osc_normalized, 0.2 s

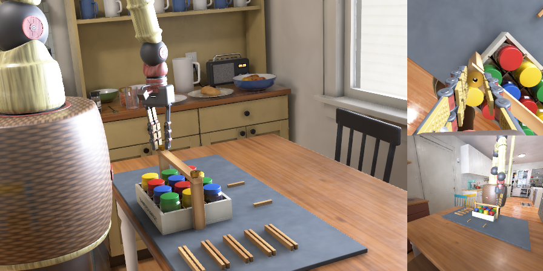R 360 257 186, 0 -1 -100, 82 -58 1, 24. Camera 224 -1235 608, 17 95 -26, 98 -20 -7

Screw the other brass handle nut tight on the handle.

[-0.003, 0.002, -0.001, -0.007, 0.002, -0.596, 0.80]
